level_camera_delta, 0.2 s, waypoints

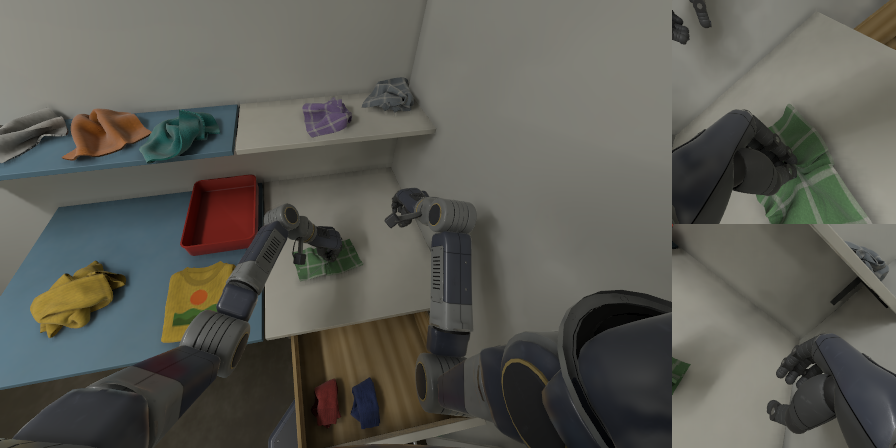R 178 558 458, -4 98 20, -17 -20 96, 28, tips 15 25 124, 21 69 125, 4 69 125, -13 69 122, -28 71 109. L -20 703 409, 1 100 0, -98 1 -20, 0, tips 15 -39 125, 22 -51 126, 4 -48 126, -13 -47 122, -27 -49 109. Base. Head -10 52. Camera 1490, 0 79 61, 100 0 0

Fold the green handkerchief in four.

R500500500500500500499t500500500i500500500m500501501r500500500l500500499 L501485500500500500501t506458475i496525487m501513493r500500500l500500500 B500500500
